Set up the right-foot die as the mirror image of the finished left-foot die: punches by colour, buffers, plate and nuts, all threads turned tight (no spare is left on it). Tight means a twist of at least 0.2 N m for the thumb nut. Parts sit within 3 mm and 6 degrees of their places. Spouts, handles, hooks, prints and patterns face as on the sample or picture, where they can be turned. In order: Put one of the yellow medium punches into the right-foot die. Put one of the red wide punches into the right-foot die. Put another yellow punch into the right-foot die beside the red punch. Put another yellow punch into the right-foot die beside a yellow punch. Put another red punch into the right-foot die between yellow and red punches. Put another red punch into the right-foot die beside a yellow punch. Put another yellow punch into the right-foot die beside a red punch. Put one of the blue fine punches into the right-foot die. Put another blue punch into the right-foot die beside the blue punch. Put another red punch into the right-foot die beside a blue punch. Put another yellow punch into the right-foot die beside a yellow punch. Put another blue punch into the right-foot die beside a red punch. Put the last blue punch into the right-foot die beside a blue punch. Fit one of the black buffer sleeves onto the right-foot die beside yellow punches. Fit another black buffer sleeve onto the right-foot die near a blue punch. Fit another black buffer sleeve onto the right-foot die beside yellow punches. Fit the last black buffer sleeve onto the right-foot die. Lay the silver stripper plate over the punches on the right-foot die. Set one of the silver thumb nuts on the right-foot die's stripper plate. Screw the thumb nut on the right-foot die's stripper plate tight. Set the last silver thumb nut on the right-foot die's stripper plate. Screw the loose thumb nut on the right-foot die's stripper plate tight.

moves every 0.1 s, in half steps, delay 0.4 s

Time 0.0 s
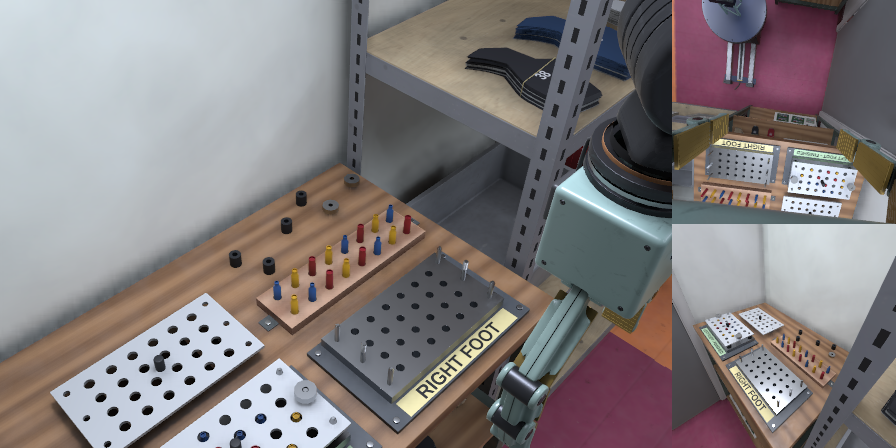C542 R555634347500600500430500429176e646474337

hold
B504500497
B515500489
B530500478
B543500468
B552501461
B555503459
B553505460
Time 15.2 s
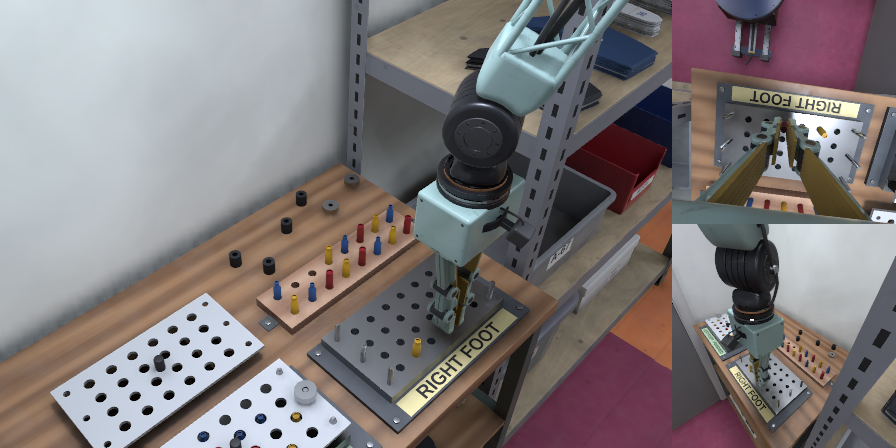C542 R543694417500600500429500429010e594504399

hold
hold
R500500500500500500509
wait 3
R500496500
R500484500
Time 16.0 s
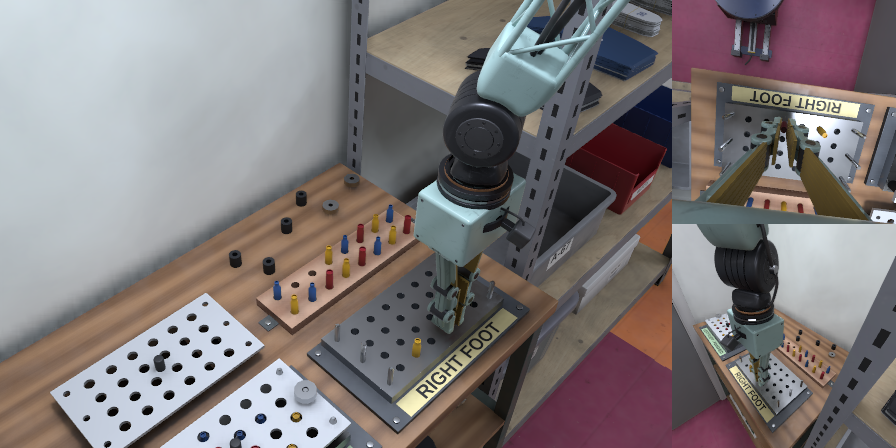C542 R543694417500600500429500429015e594504398

R498470501
R491460507
R476458518
R450468539
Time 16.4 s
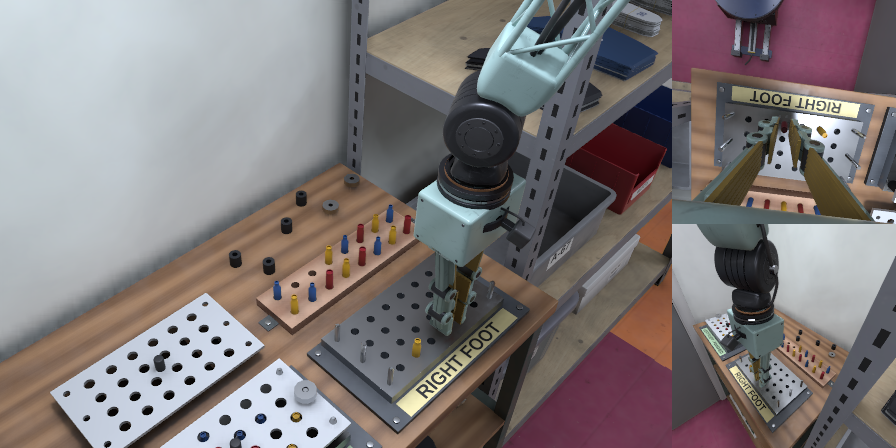C542 R543693417500600500429500429020e595503398

R427484557
R414498565
R410500567
R409502569
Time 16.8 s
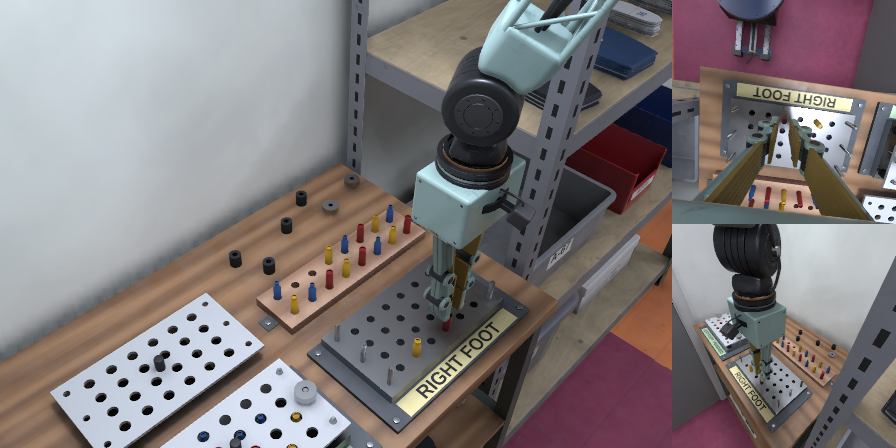C542 R540684419500600500429500429020e598500399

R413506568
R424516559
R438528548
R461540528
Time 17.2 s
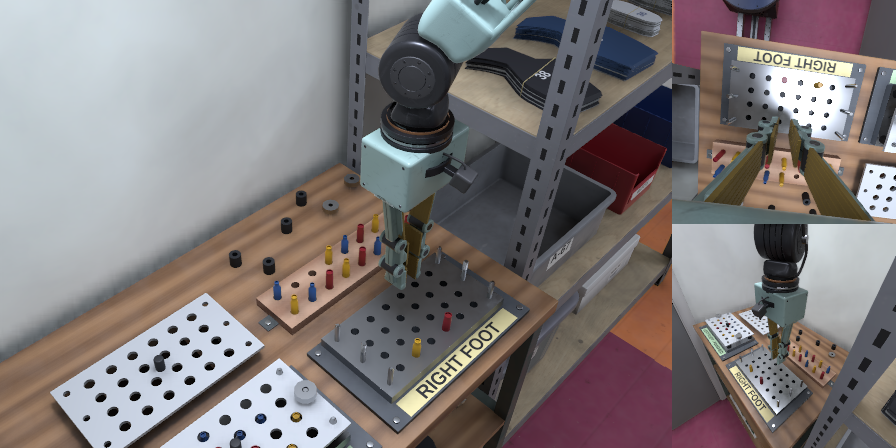C542 R522683433502600499429501429019e592511406

R485542509
R498538501
R500530500
R500518500
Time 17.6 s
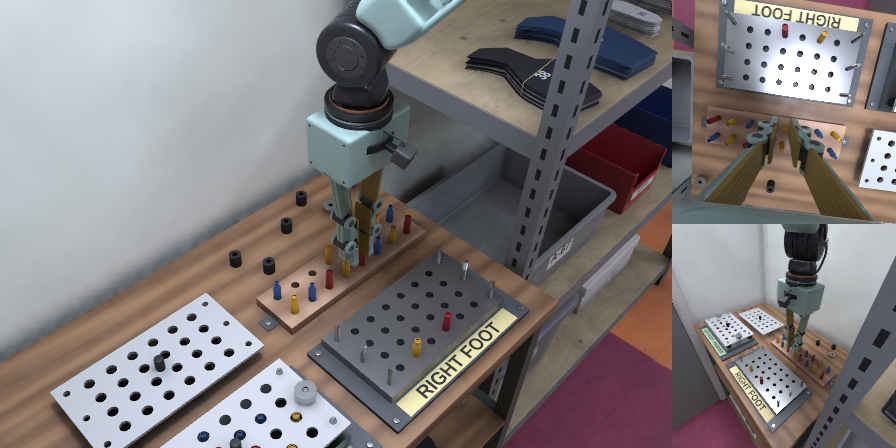C542 R507687445502600499429501429019e585524411

hold
hold
hold
R500500500500500500490
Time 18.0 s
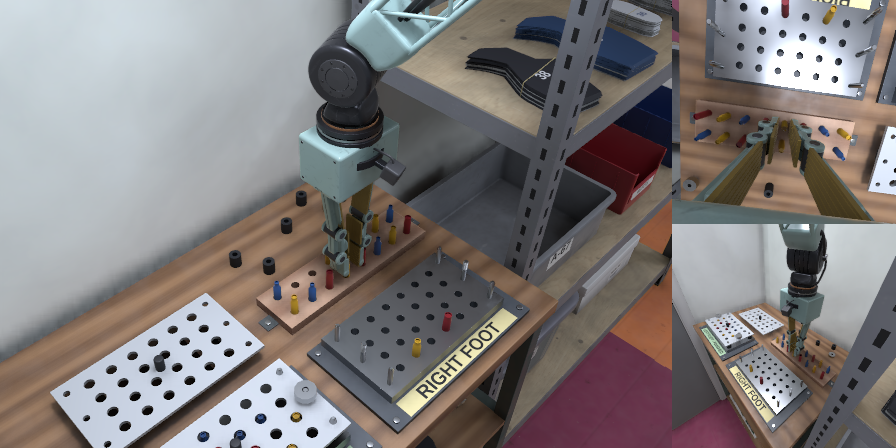C542 R506695445501600500429500429019e583528412

hold
R497500500
hold
R499496498500500500497
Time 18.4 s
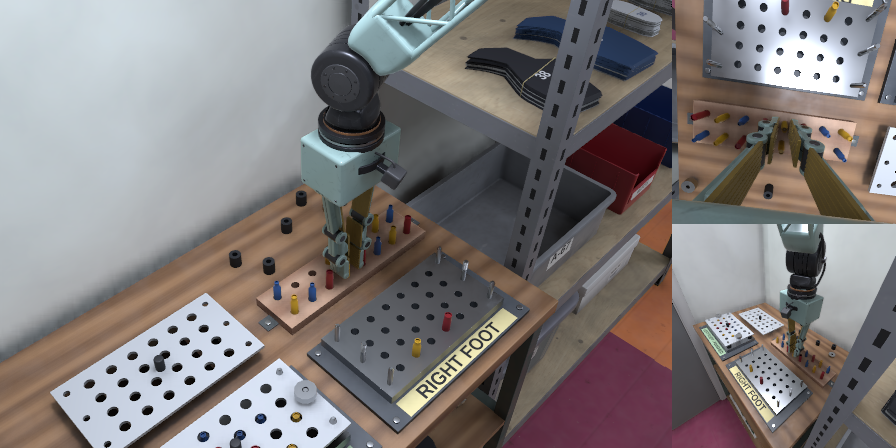C542 R506694445500600500429500429019e584527412

R500482500
R503466498
R514454492
R530454484
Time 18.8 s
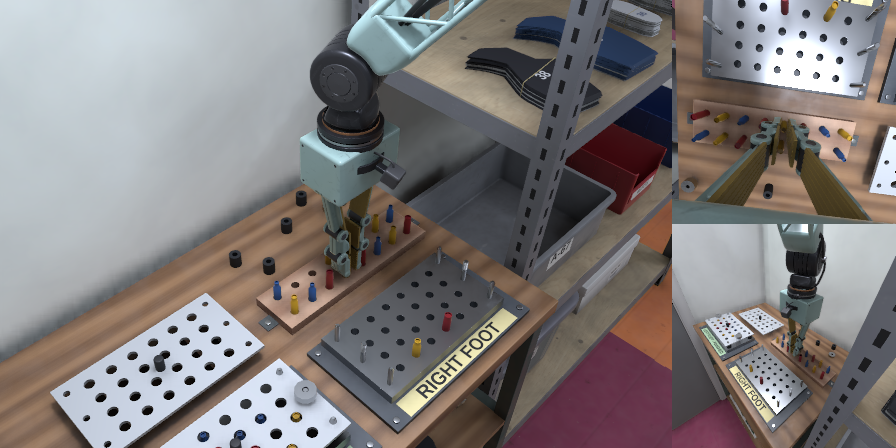C542 R506694445500600500429500429011e584527412

R562464469
R587476455
R601486447
R602490448
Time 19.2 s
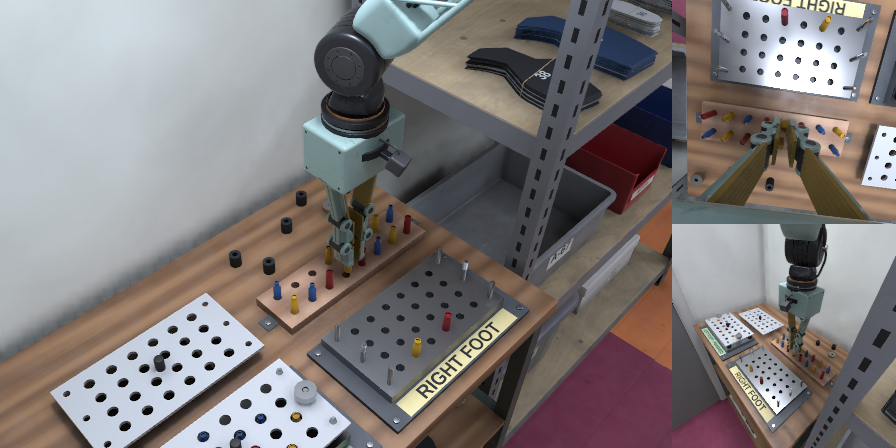C542 R509686443500600500429500429010e588519410

R603492447
R600494450
R587508455
R570522466
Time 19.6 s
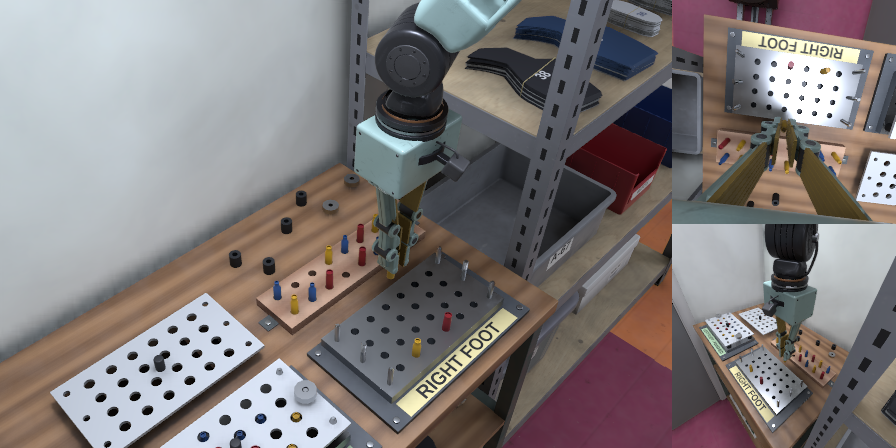C542 R529682433498600501429499429010e597504405

R541530481
R517530492
R502520499
hold
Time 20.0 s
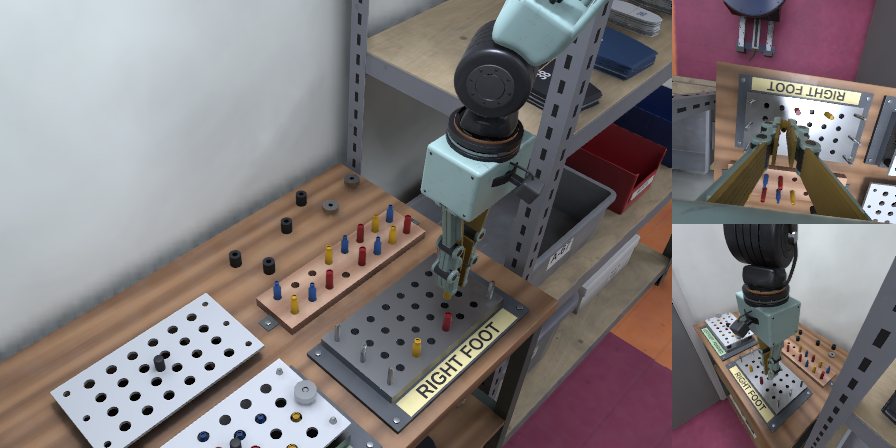C542 R547683423498600501429499429010e603496401

hold
hold
R500510500
R501516502
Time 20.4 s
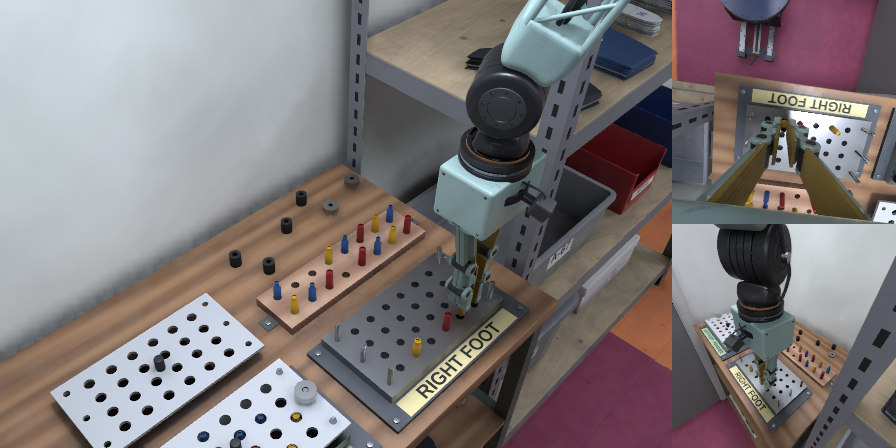C542 R549687422500600500429500429010e601498402

R500522503
R500522500
R500520500
R500516500
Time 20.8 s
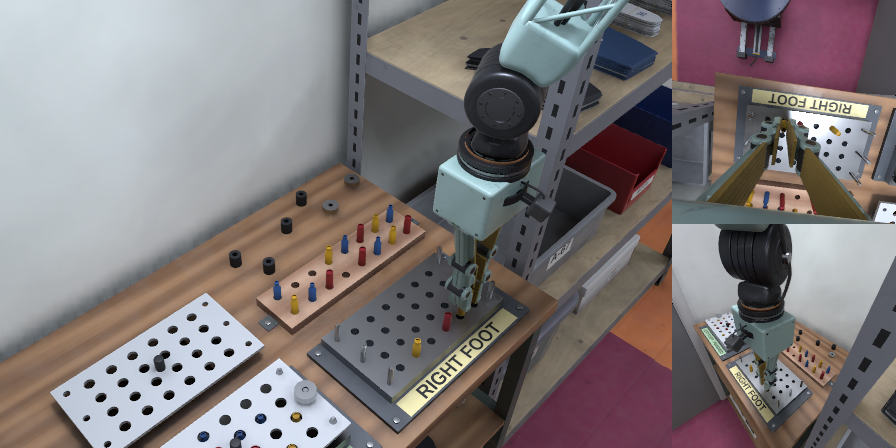C542 R549689423500600500429500429010e600500402

hold
R500504500
hold
hold
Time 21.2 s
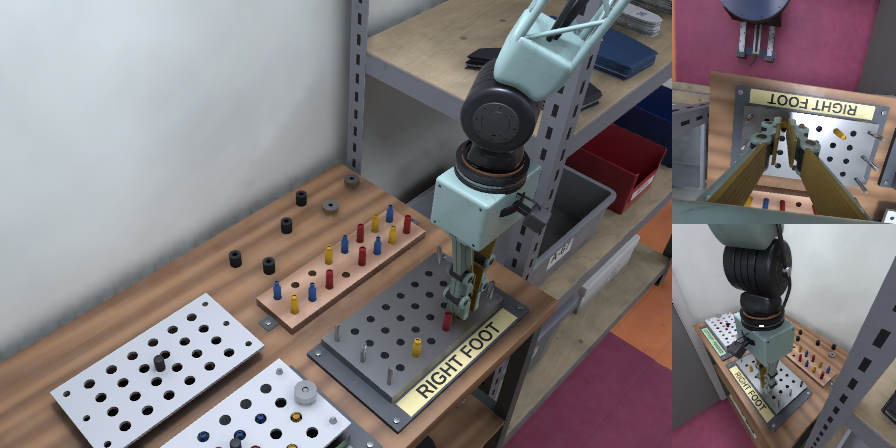C542 R549694423500600500429500429011e597503403

R500500500
hold
hold
hold
R500500500500500500509
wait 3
R500494500
R500480500
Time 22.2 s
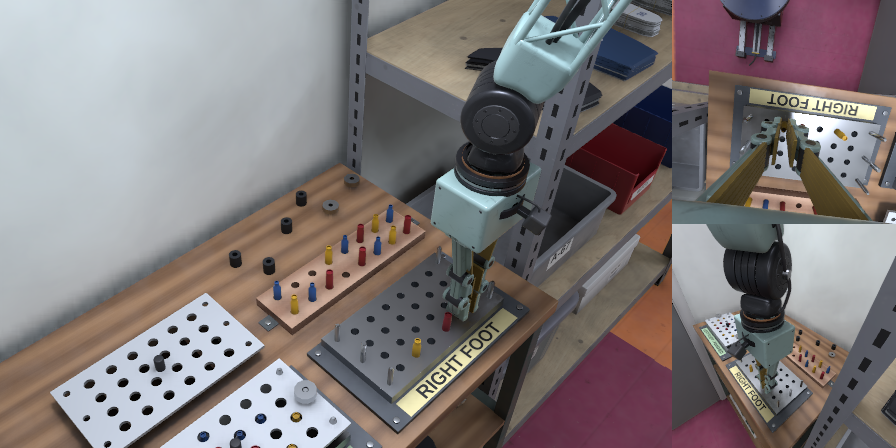C542 R549694423500600500429500429011e597503403

R496464501
R486450501
R463450501
R430466501
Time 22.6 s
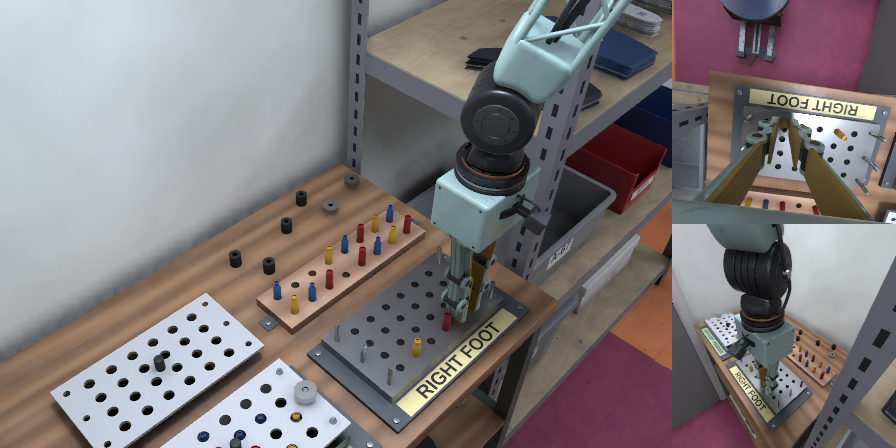C542 R549693423500600500429500429020e598502403

R400484502
R387500502
R383504503
R381506504
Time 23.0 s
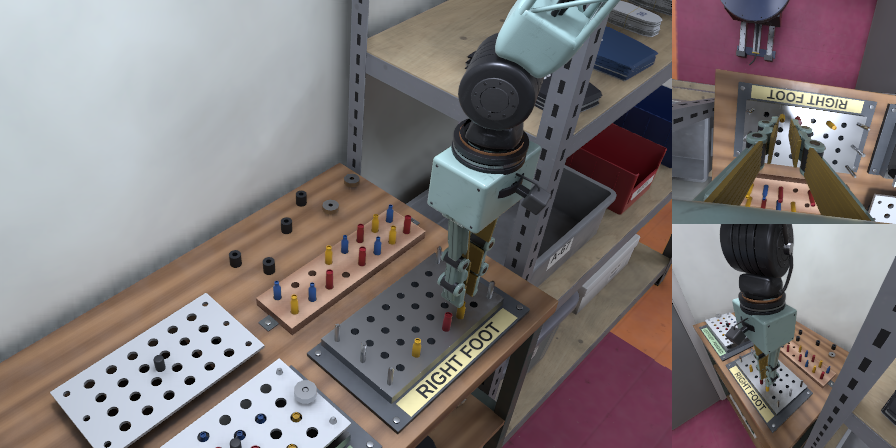C542 R544683423500600500429500429020e600498400

R382506501
R382508501
R387512502
R398522503
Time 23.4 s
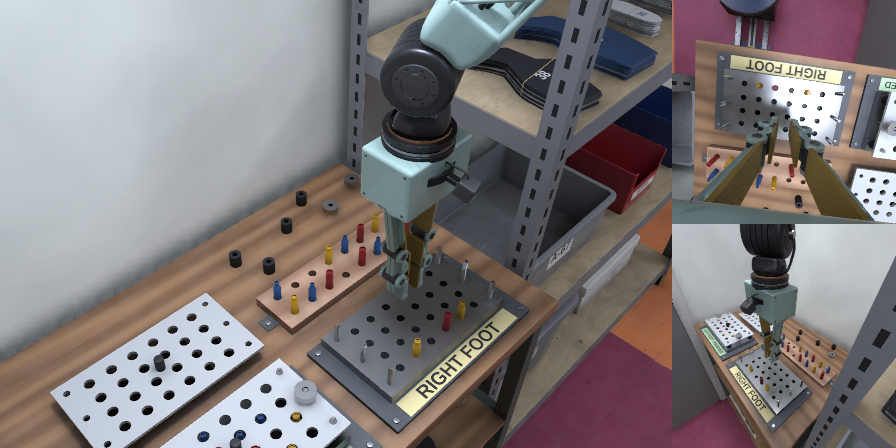C542 R520682424502600500429501429020e590510399

R420532502
R452542500
R482544499
R496540501
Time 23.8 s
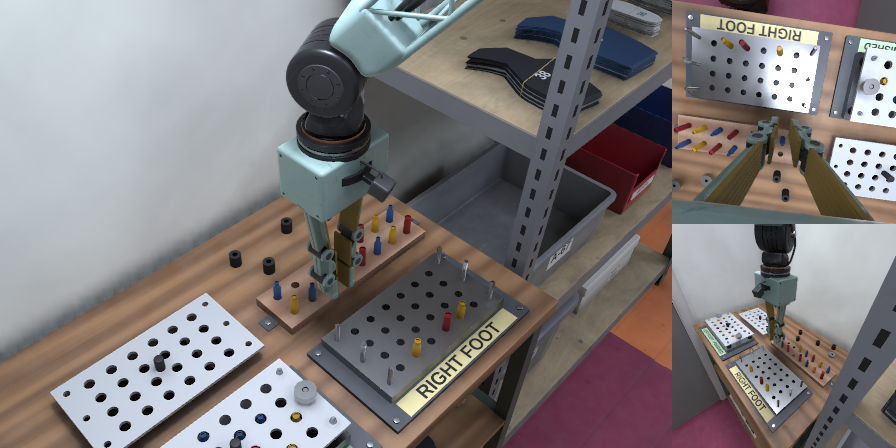C542 R496683424503600500429502429020e579525398

R498530501
hold
hold
hold
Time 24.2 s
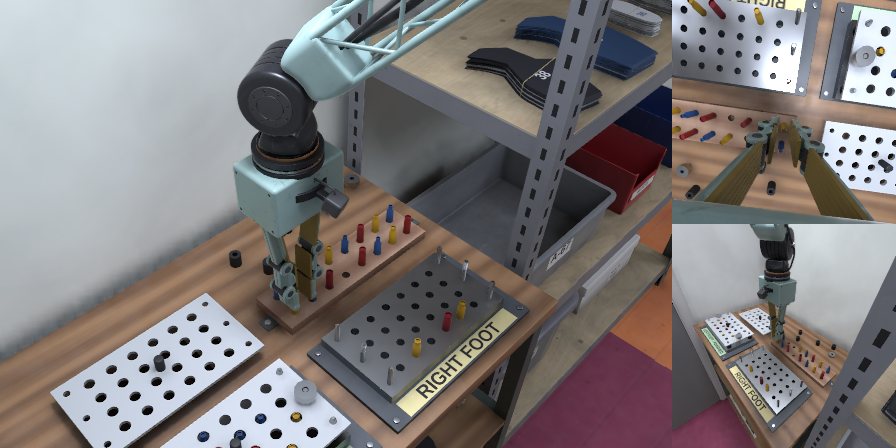C542 R488693424502600500429501429020e575534398

hold
R502502499500502500489
hold
hold
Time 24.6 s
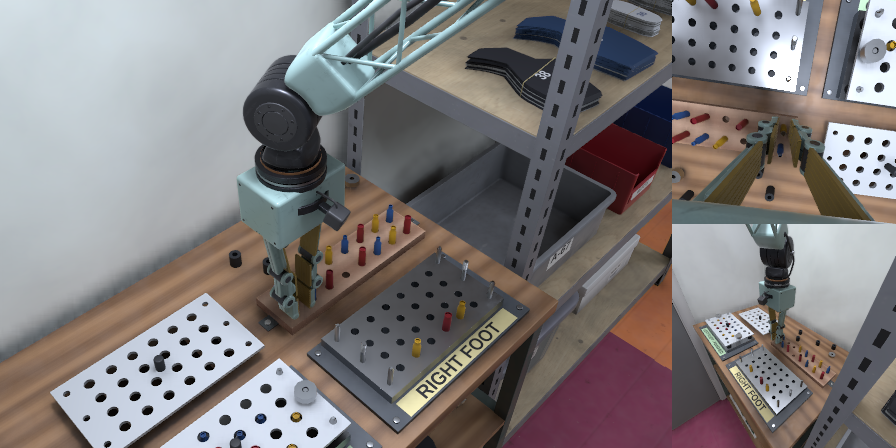C542 R487694424500600500429500429020e575535398

hold
hold
hold
R501494502500500500497
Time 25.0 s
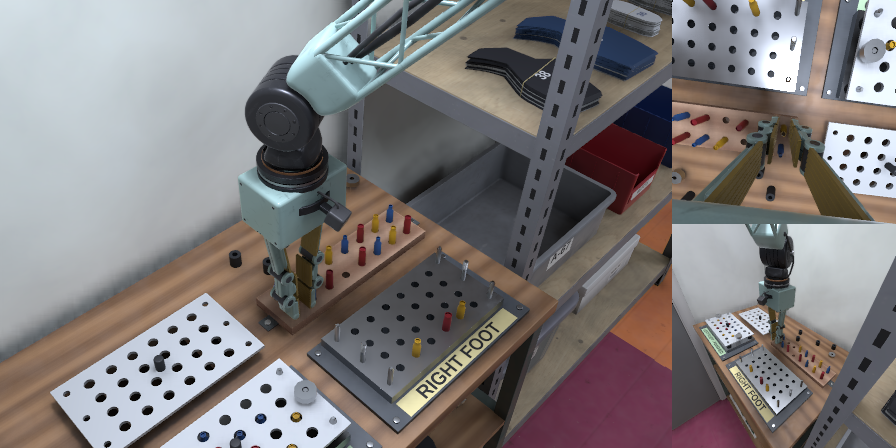C542 R488694424500600500429500430015e575535398

R501482502
R502464499
R508450494
R523444484
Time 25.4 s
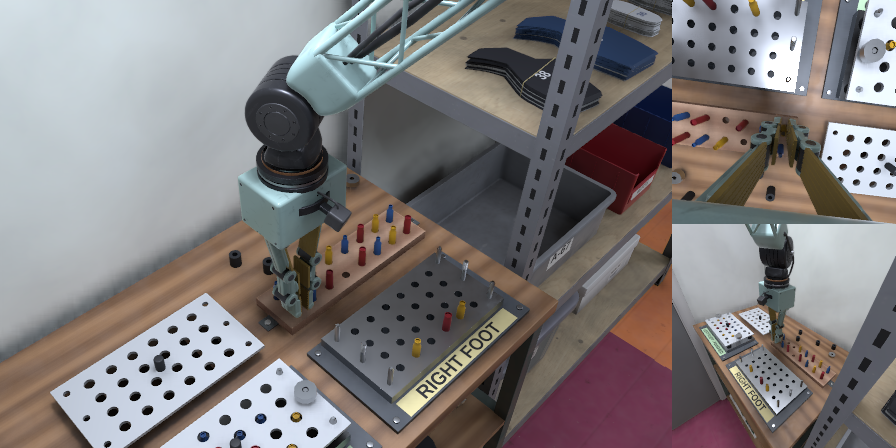C542 R488694424500600500429500430010e575534398

R551450468
R574462452
R587474445
R590484443
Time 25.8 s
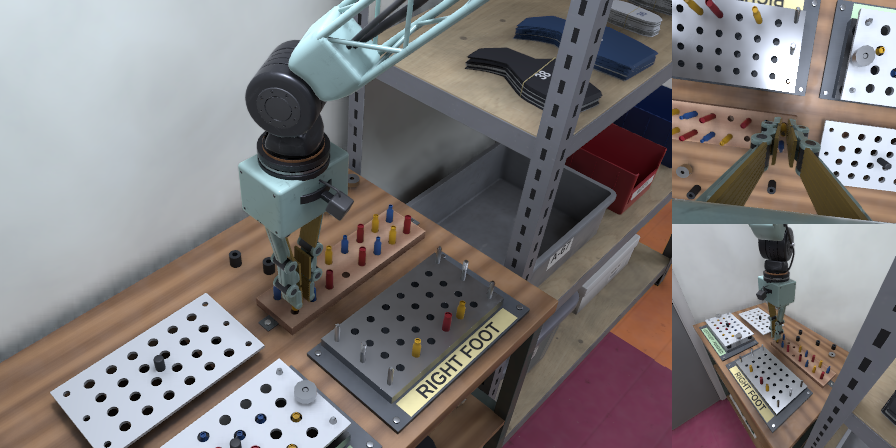C542 R489686423500600500429500430010e579526396

R589492441
R581504447
R562526462
R537542476
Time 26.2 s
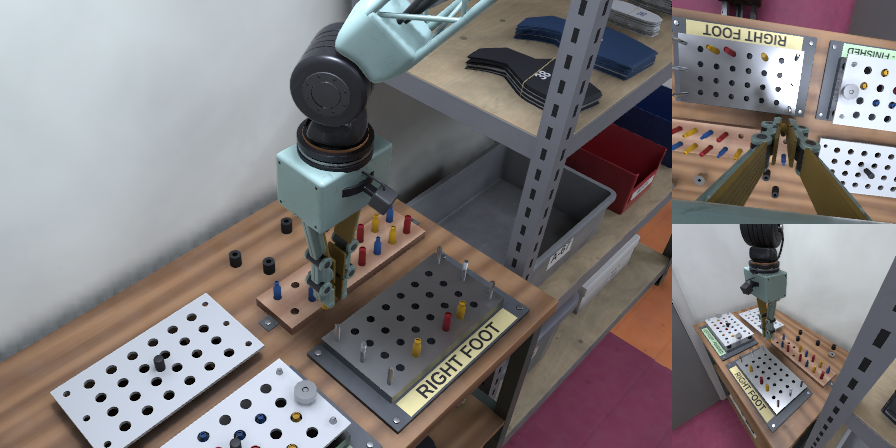C542 R505679413498600501429499430010e588509390

R519546488
R505532496
R500516500
hold
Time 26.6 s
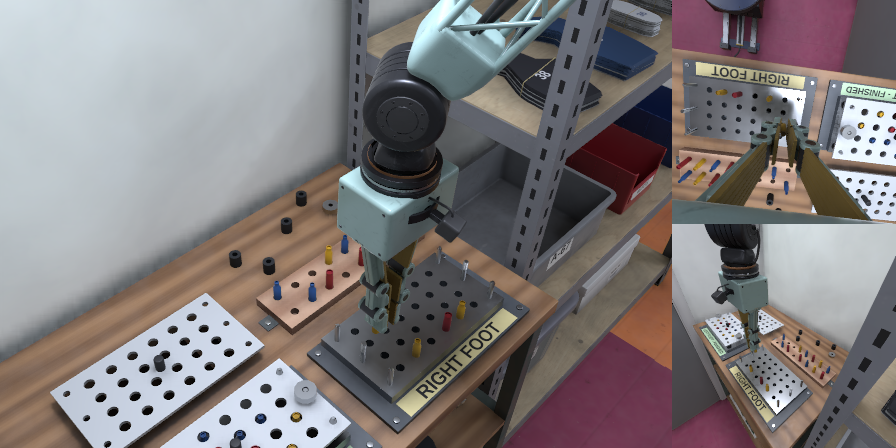C542 R520682404498600501429499430010e591504386

hold
R500506500
R500514500
R500520500
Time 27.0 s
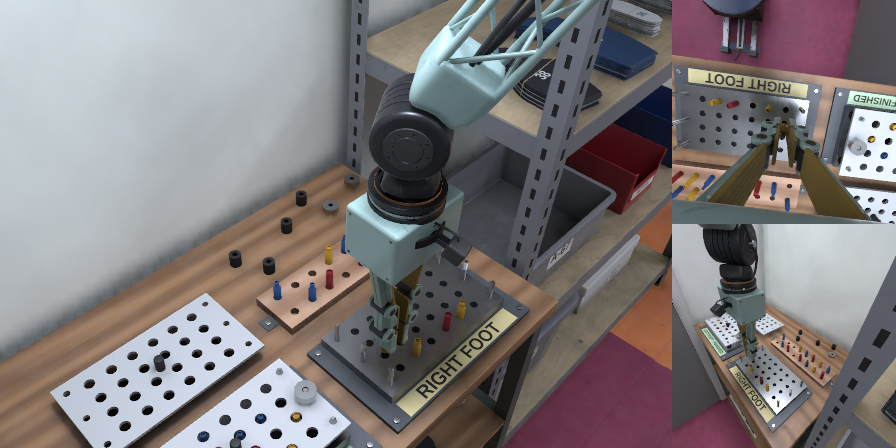C542 R521687403500600500429500430010e588507386

R502522499
R502520499
R500518500
R500510500
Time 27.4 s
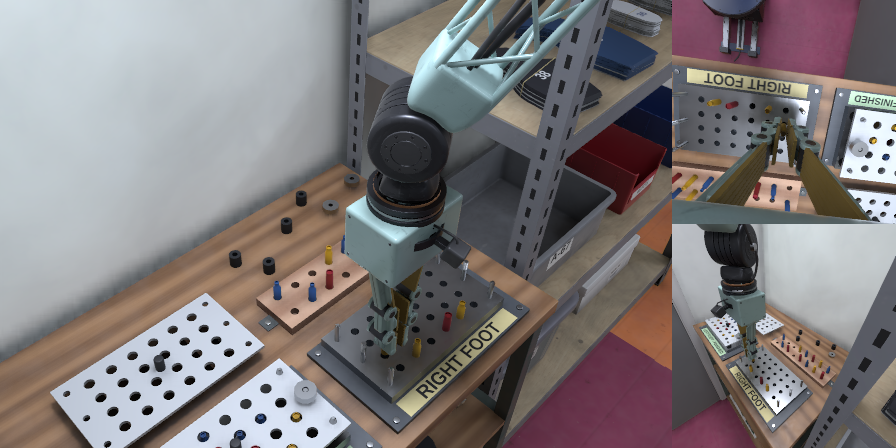C542 R521689403500600500429500430010e587509387

hold
hold
R500500500500500500509
hold
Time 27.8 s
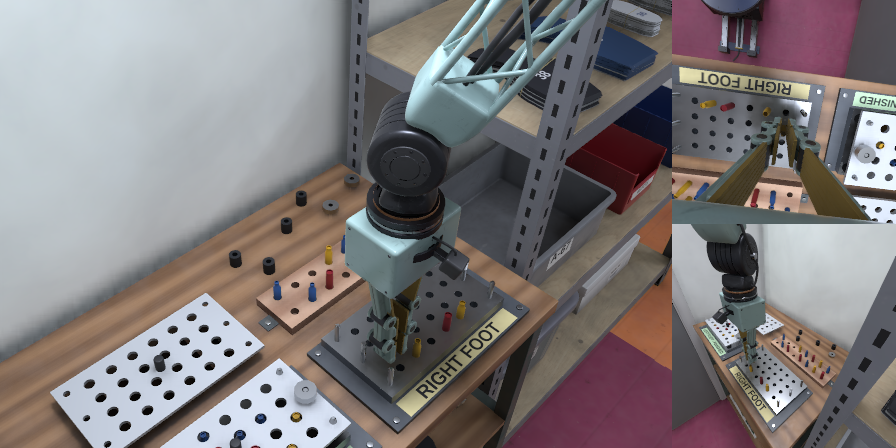C542 R521693403500600500429500430010e586511387

hold
hold
R500498500
R500486500
R498470501
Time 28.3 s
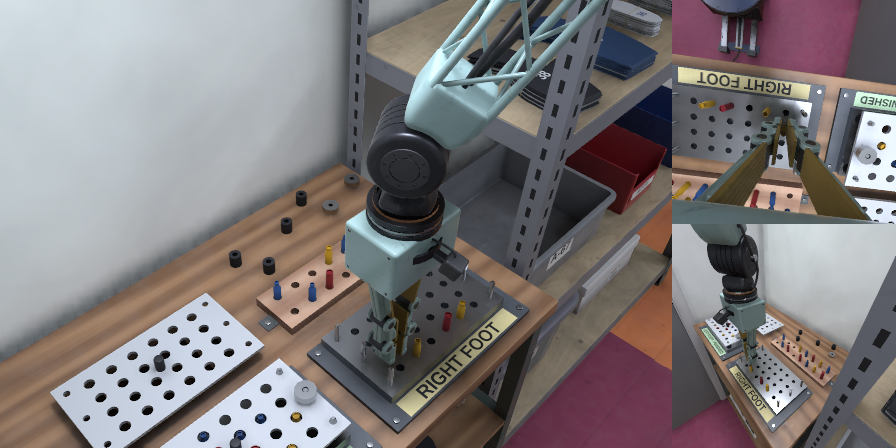C542 R521693403500600500429500430019e586511387

R495452506
R489442516
R477452538500500500500
R462472562
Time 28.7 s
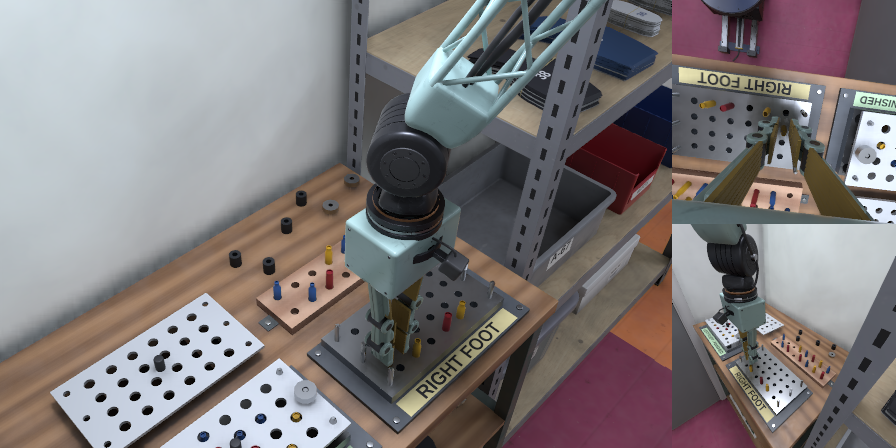C542 R521692403500600500429500430020e587509387

R450496582
R446508590
R443514593
R445516591
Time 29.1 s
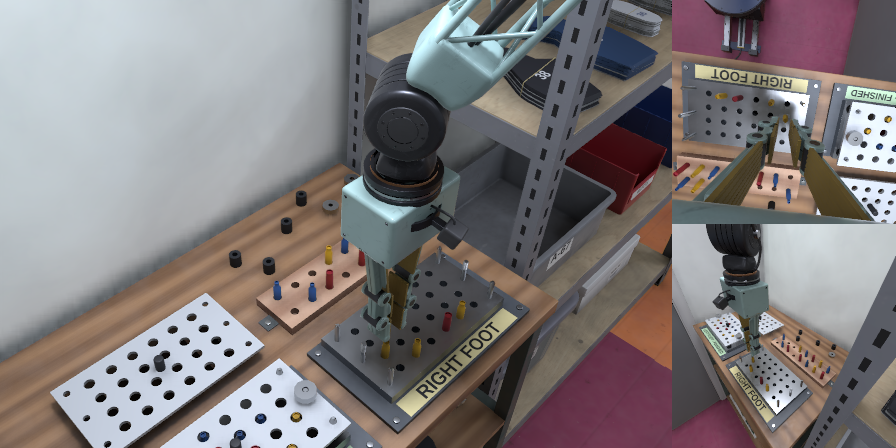C542 R518681408500600500429500430019e590506390

R453524580
R462536562
R478542537
R491542515
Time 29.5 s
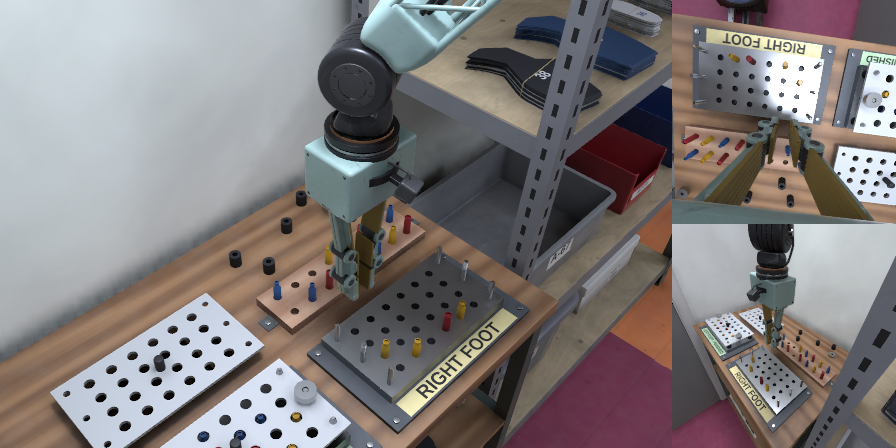C542 R506682427501600499429500430020e585518402

R498538501
R499530498
R500518500
hold
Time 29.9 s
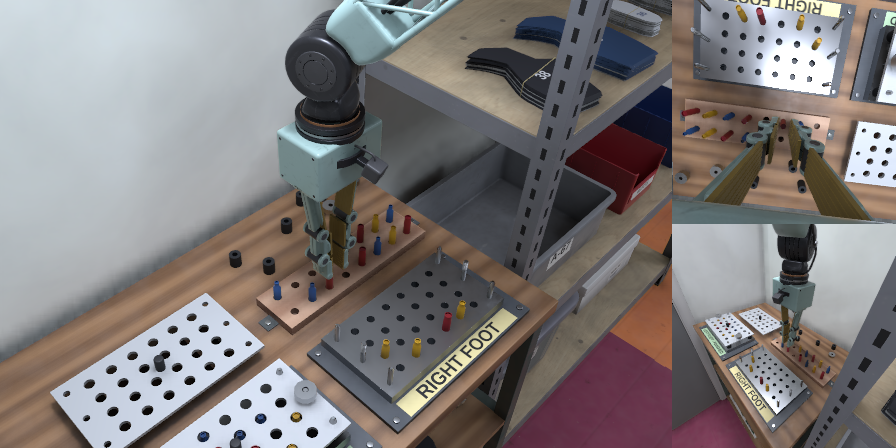C542 R500689439501600499429500430020e581528408

hold
hold
R502502499500500500490
hold
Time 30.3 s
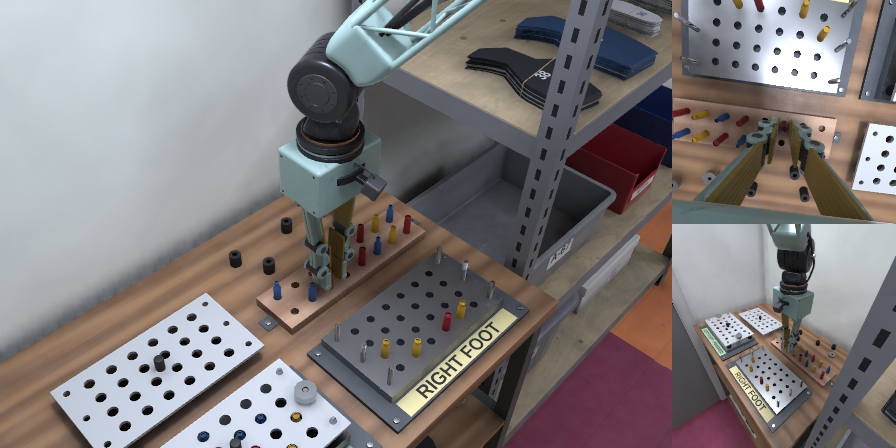C542 R499695439500600500429500430019e580530408

R500500500
hold
R500500500500500500497
R500500500
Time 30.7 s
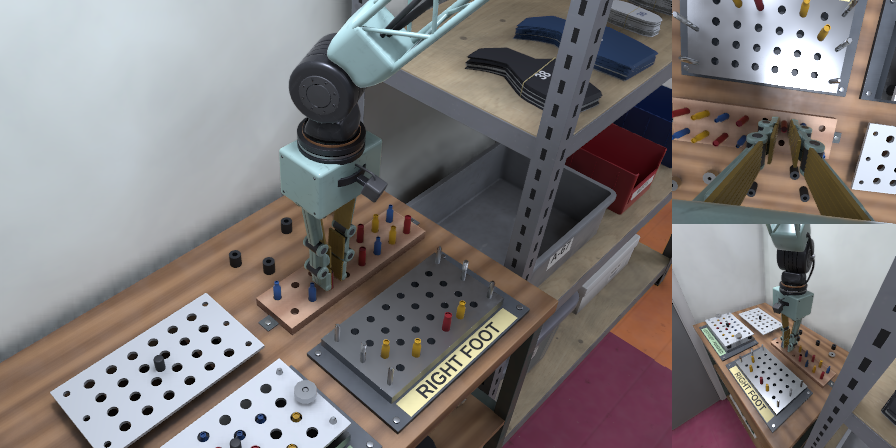C542 R499695438500600500429500430019e580530407

R500498500
R500486500
R502474499
R506460495
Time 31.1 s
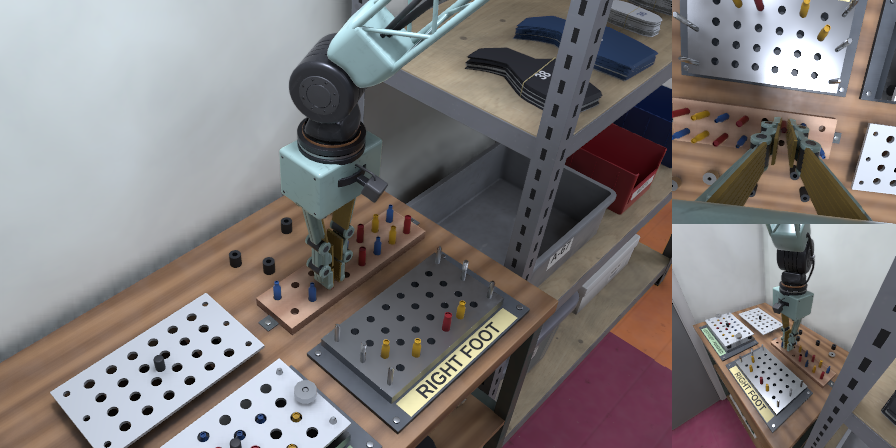C542 R499695438500600500429500430011e580530407

R514454489
R538458473
R562470456
R576480448
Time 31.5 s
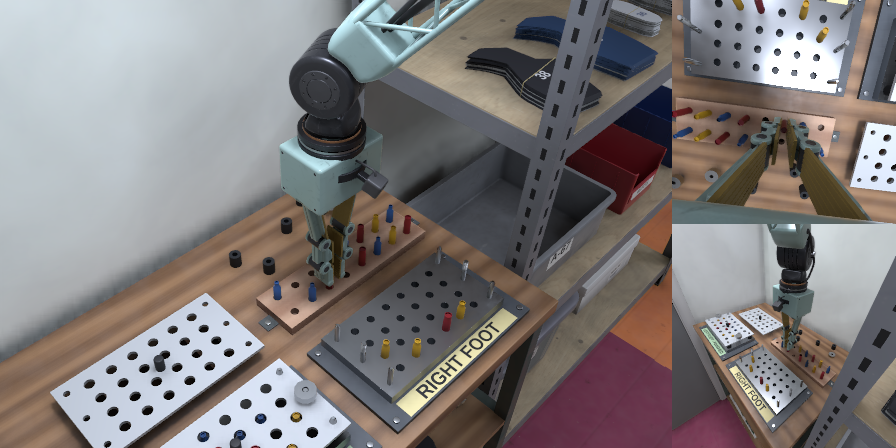C542 R500691438500600500429500430010e582526407

R583486443
R585492444
R583496443
R569508451
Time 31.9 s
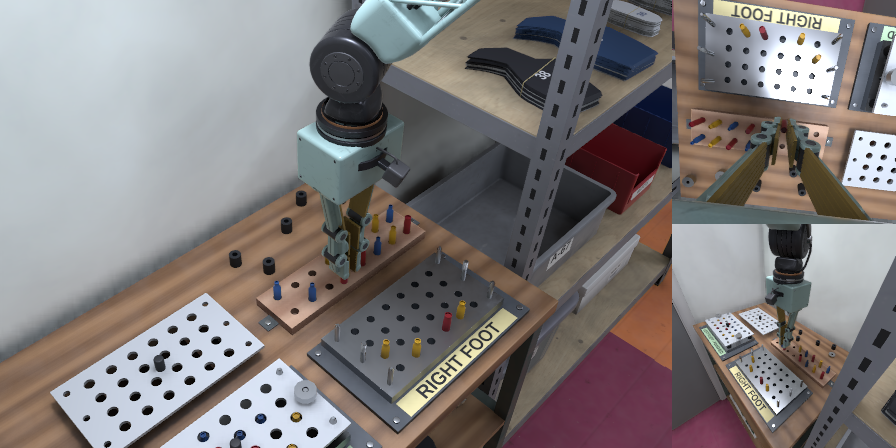C542 R509683431499600501429500430010e589513402

R550520466
R528530483
R511528494
R502518499
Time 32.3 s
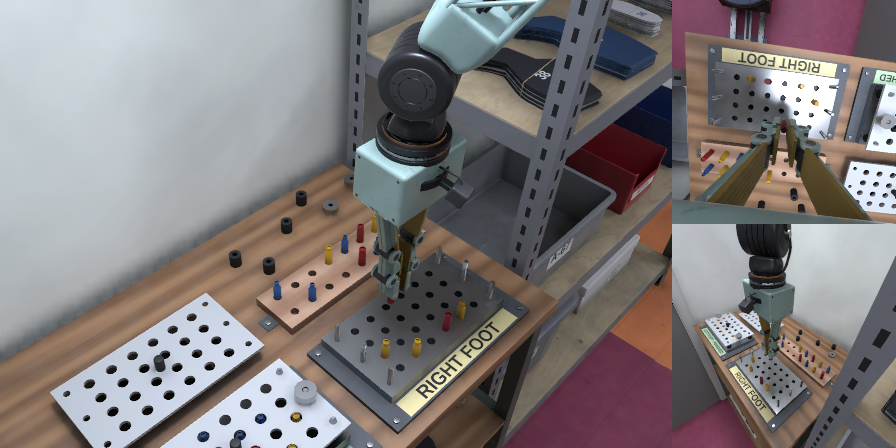C542 R527682419498600501429499430010e595502396

hold
R500500500
hold
R500502500
